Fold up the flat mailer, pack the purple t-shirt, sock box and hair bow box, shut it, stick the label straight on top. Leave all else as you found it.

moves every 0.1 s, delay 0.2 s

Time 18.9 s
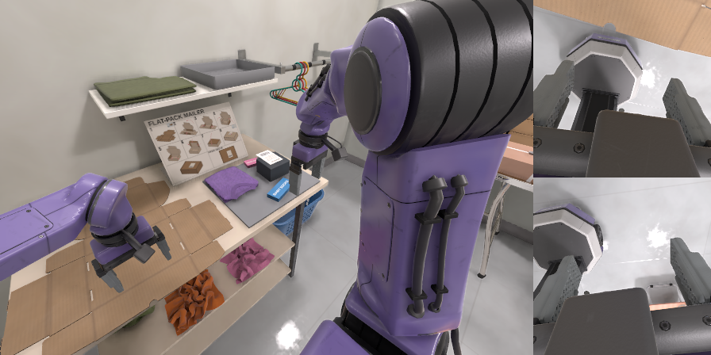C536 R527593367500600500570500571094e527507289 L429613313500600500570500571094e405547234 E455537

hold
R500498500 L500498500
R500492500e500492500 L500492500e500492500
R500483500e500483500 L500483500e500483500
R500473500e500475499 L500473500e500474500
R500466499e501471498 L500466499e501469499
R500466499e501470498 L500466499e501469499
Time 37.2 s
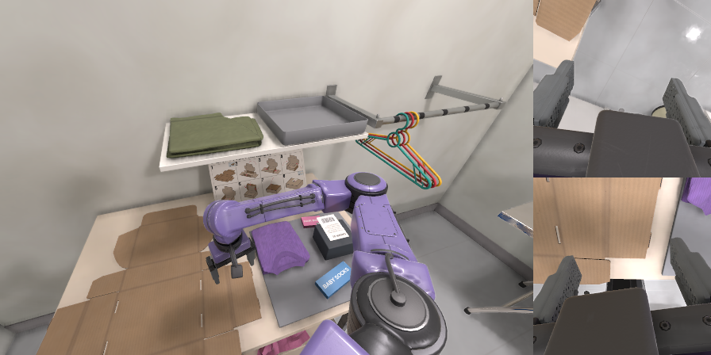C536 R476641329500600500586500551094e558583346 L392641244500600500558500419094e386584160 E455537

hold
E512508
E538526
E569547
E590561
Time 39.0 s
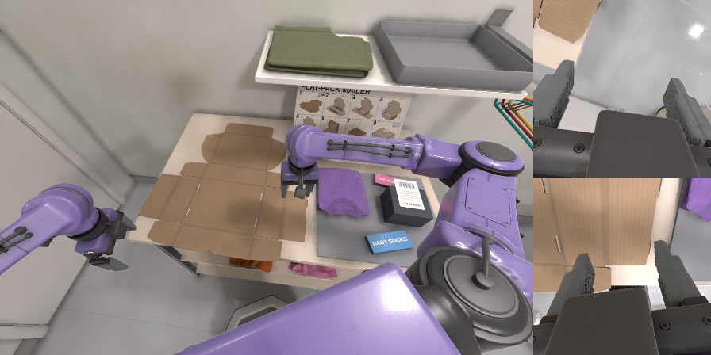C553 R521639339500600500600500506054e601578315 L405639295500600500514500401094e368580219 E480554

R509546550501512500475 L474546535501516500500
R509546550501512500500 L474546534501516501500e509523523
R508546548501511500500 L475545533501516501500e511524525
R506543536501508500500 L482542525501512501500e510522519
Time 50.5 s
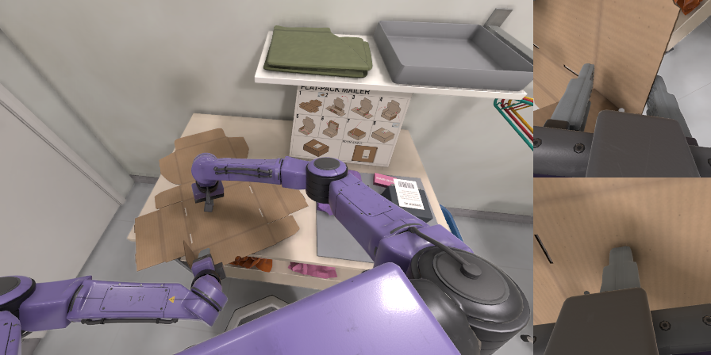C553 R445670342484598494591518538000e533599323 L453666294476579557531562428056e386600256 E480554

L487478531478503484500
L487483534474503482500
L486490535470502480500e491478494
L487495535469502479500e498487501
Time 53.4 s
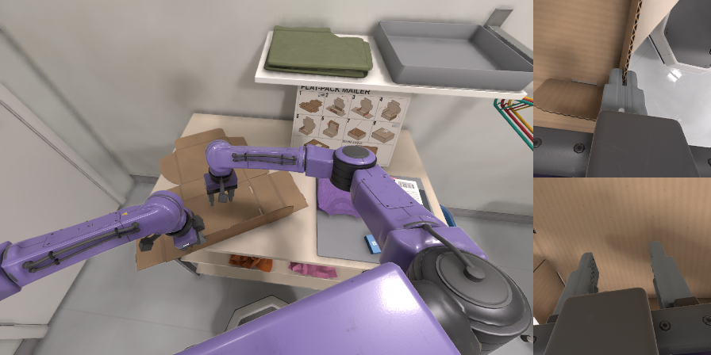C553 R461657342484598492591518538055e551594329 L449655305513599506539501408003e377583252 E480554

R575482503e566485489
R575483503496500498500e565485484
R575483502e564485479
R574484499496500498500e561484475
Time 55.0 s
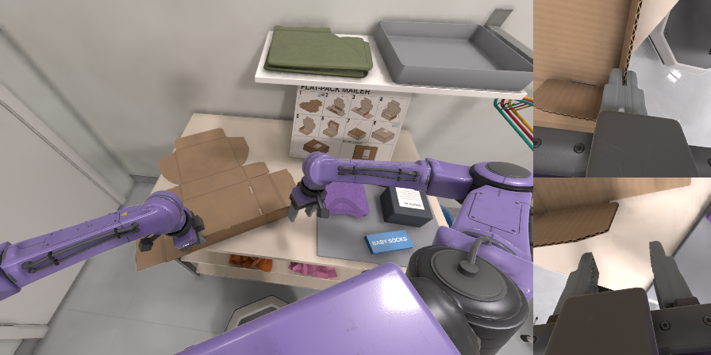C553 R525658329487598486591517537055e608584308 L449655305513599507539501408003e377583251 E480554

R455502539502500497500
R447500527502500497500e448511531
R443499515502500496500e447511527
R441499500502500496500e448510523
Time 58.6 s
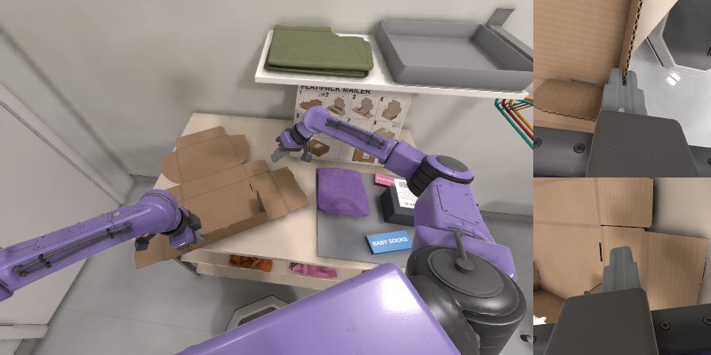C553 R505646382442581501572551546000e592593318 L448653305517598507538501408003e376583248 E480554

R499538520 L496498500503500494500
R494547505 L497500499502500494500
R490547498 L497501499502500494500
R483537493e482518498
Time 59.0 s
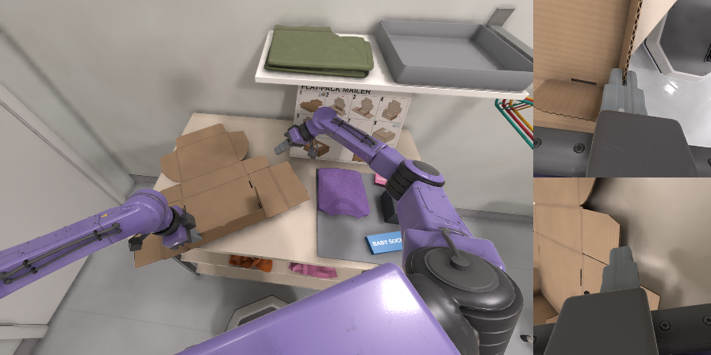C553 R507653395428570500560562551000e583599320 L447651305523597509538500407003e374583243 E480554

R475522490
R469511488
R467502487 L500501500
R469490487 L502504501499500503500
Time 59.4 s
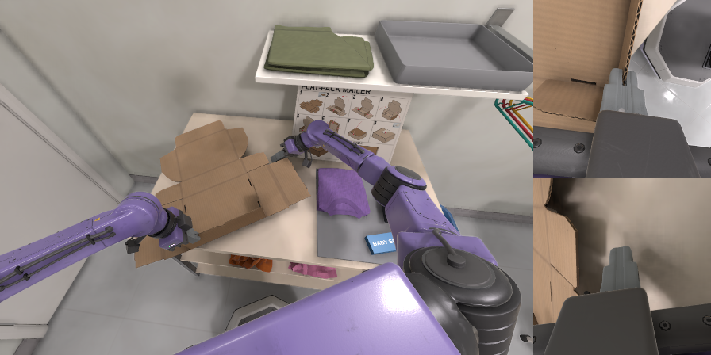C553 R503665394428569501559562551000e577605320 L446651305527596511538500407003e373583240 E480554

R471477488499500499500 L505508502497500507500
R472468488498501495500 L507511503496500511500
R471465487497501491500e499481509 L508512503495501512500
R468471485505495486500 L506511502496501509500
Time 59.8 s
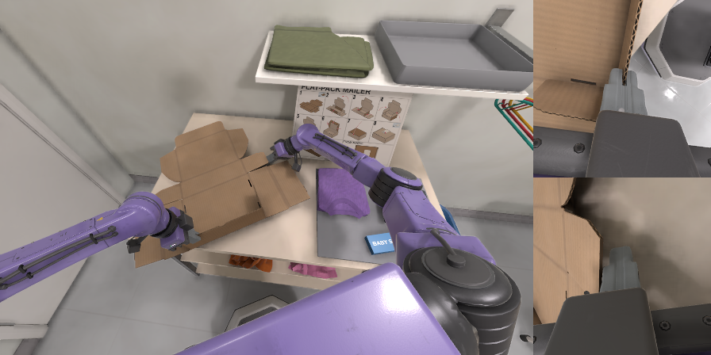C553 R494664390428569501560562551000e576604321 L446652305524597510538501408003e374583243 E480554

R467479485514488482500 L504509500
R466488485522480480500 L501508499
R466495486525476478500 L500507499
R468500487525474477500e469489511 L500509499
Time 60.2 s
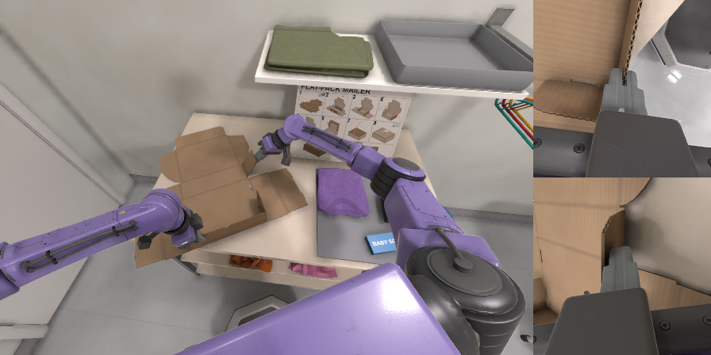C553 R484655386437577501565553555000e574599323 L448655306513599506538501408003e377583250 E480554

R469504488525473476500 L500511499
R470510490524470476500
R470515490522468475500
R472520491520466474500e451497503
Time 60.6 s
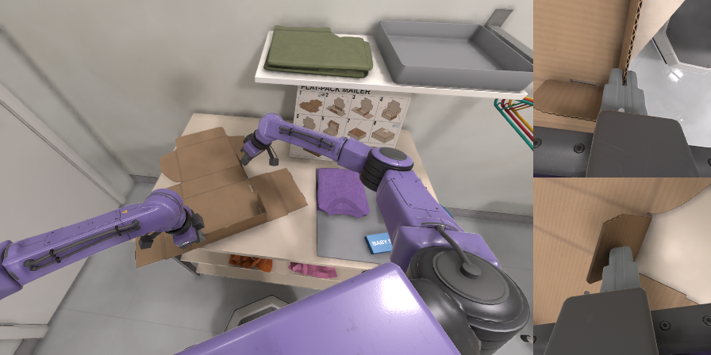C553 R474654382455589509556521580000e566594328 L448655307512599507538502408003e378583252 E480554

R473522491519465474500e450500500
R474524492517463474500e449501496
R476525492515464475500e451503493
R482524495510473481500
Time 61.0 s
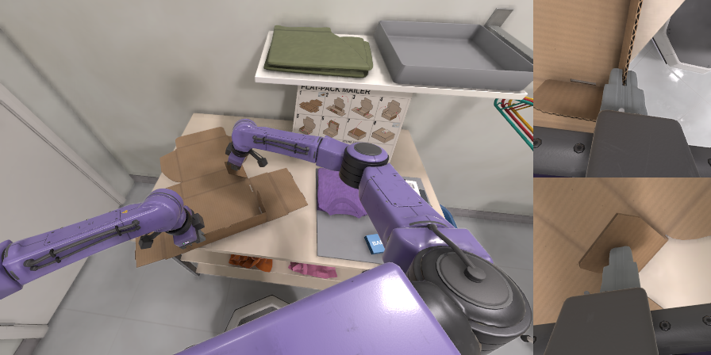C553 R466658379475595518526489596000e552593329 L448655307512599507538502408003e378583252 E480554

R490521497506484489500
R496515500
hold
hold
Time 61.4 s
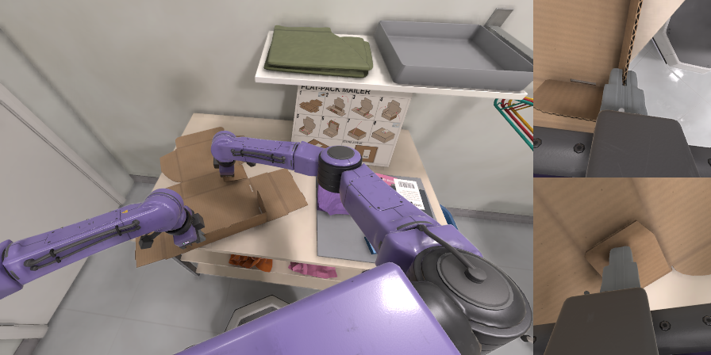C553 R460665376489596525491474596000e539594327 L448655307512599507538502408003e378583252 E480554

hold
R506495504497493497540
R512488508495486495540
R519484509493480493540
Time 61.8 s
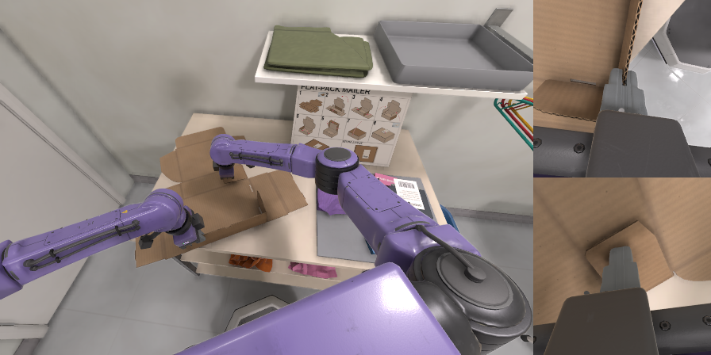C553 R460667376489596526489473596000e538594327 L448655307512599507538502408003e378583252 E480554

R522483513493480493540
R526485514494484494540e509493505
R528490515494489495514e511497503
R530495514495493496500e513499503
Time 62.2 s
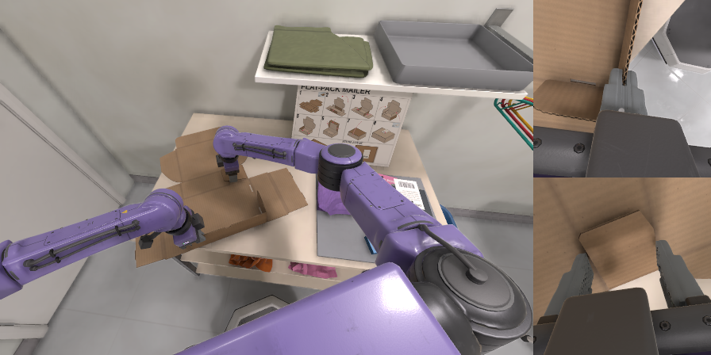C553 R464663378491598519472479594080e540592328 L448655307512599507538502408003e378583252 E480554

R531497512495496497500e516499503
R527493500495497497500e520497504
R521487486495498497500
R516479475494497497500
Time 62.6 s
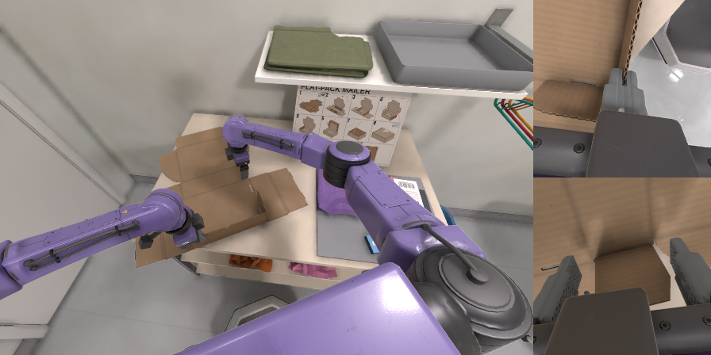C553 R473660382494599513462486591094e544591329 L448655307513599507538502408003e378583252 E480554

R513474469492497497500
R513474464491496496500
R514478460490496496500e522491502
R515484457489495495500
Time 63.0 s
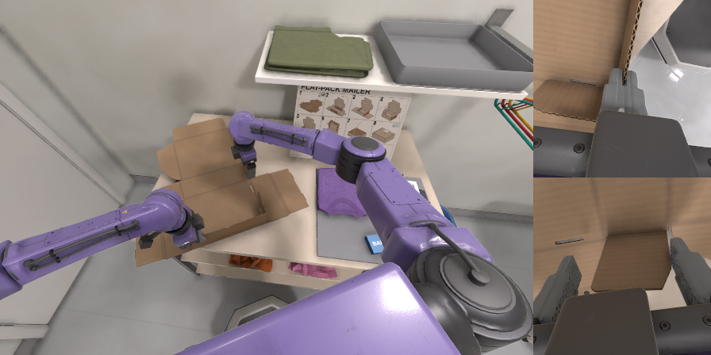C553 R479654377496600508459491591094e552588330 L448655306513599506537501407003e378583251 E480554

R516490456489495496500
R517498455489495496500
R516505456490495496500e519501498
R513511465494496497500
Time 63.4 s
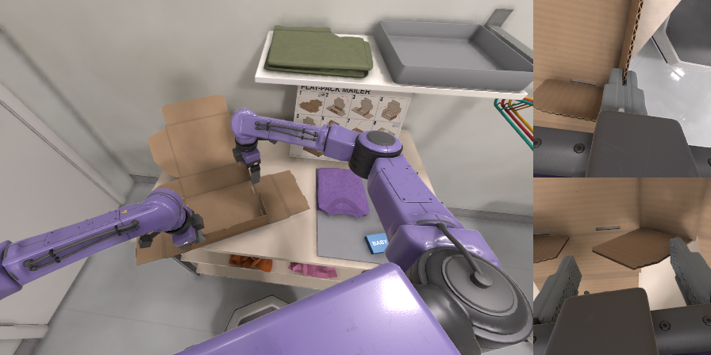C553 R483648365500600499455501589094e559585331 L448655307513599506535501406003e378583252 E480554

R509513475500497500500
R505514485504499502500
R503514489507499503500
R499512492
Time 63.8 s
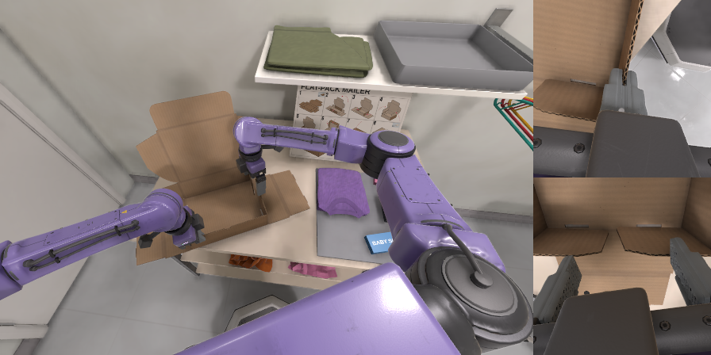C553 R488648354503600494451507587094e565585330 L448655307513599507535502406003e377583252 E480554

R496510495
R495510498
R496512500
R497514501499500500500
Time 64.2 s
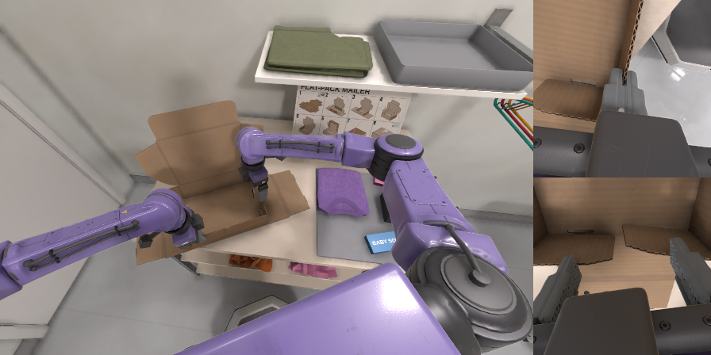C553 R488651351500600501450499587094e569587330 L448655307513599507535502407003e377583252 E480554

R498516501
hold
R499516501
hold
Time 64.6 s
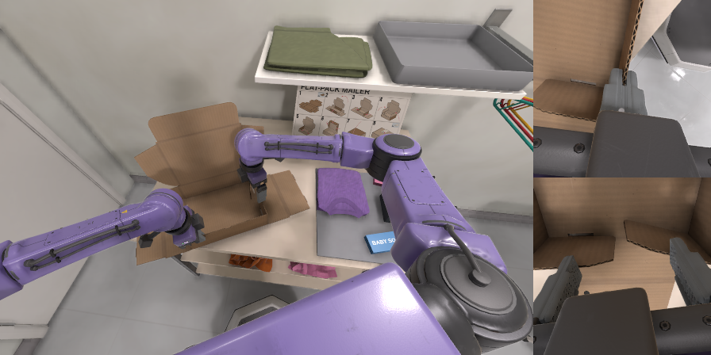C553 R487652351500600501450499587093e568587330 L448655307513599507535502407003e377583252 E480554

hold
L500507500498498500540
L499501500498497500540e499502498
L496480502499495499540e496492495
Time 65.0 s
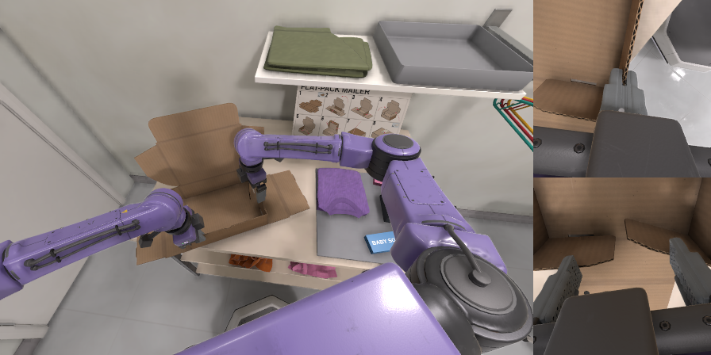C553 R487652351500600501450499587093e568587330 L448655307513599507535502407003e378583253 E480554

L489459503500492498513e490481487
L473459505501482494500e482482469
Re499509498 L455471506502470491500e477487451
L441485508503461488500e476492439
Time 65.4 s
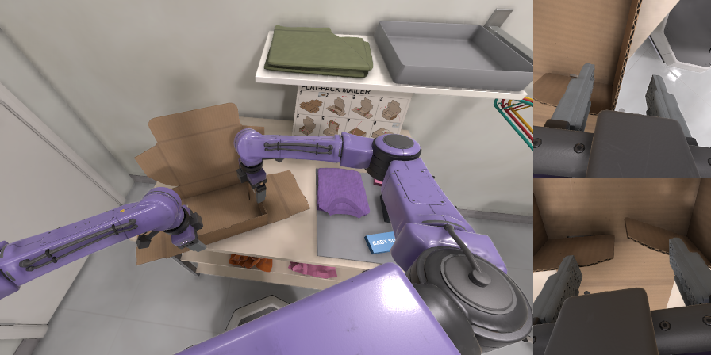C553 R487652350499600501450498586092e568587330 L448652306513599506539501408055e377582251 E480554

L434493508504457487500e479494434
L433497511504456486500e485497438
L434501514503456485500
L436507520501456483500
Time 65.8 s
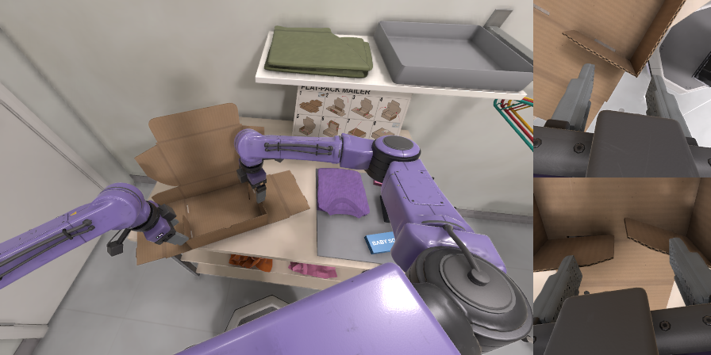C553 R487652350499600502450498586092e568588330 L433644308520597515568497427055e370578235 E480554

L439513525500456482500
L441518530499457481500
L443521534499457481500
L445523539499460482500
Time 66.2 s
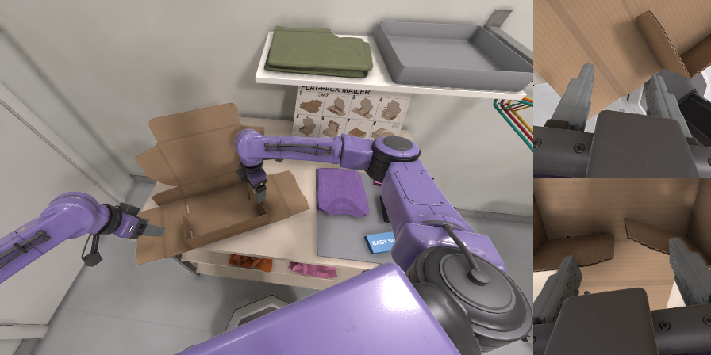C553 R487652350499600502450498586092e568588330 L413645312526592528592485464055e368578221 E480554

L448525545500465484500
L454526552500475489500e506517533
L462527560500485493500
L469527565500493497500
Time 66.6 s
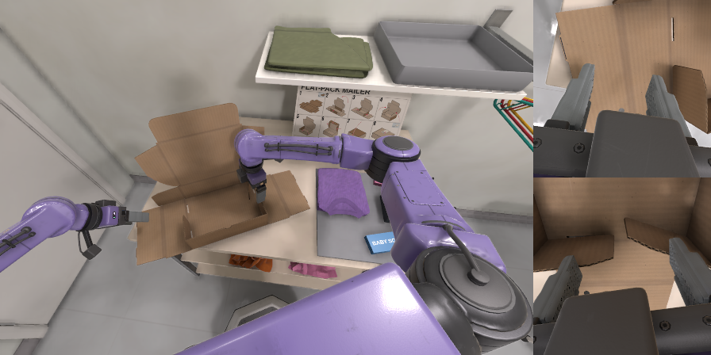C553 R487652350499600502450498586092e568588330 L396652322529587540594466505055e368580222 E480554

L479526566
L503520558
L527514544e519512541
L538507514500500503500e505501511
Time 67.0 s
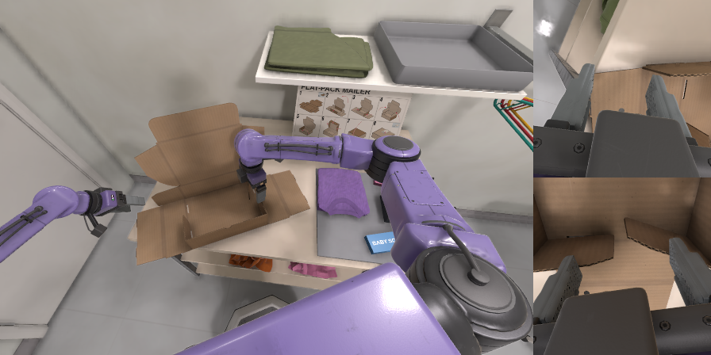C553 R487652350499600502450498586092e569588330 L385659340530585544590460518055e372586237 E480554

L536502485499499505500e493493487
L531498463498498507500e485484472
L531497454497496509500e485483469
L538496458496496511500
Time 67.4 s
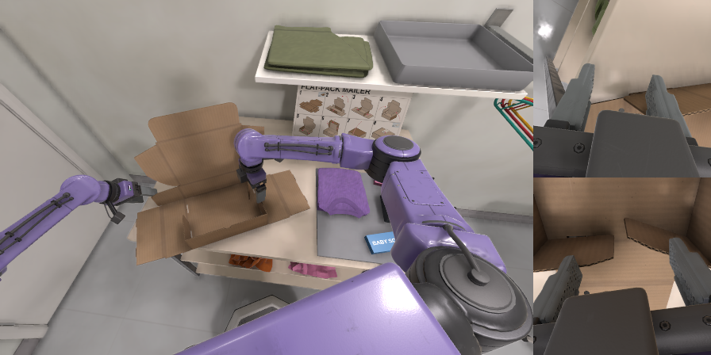C553 R487651350499600502450498586092e568588329 L392662347528586544590461518055e375587245 E480554

L545497465495496512500
L551497477495496512500
L555497489496495512500
L556497502499495513500e514500536
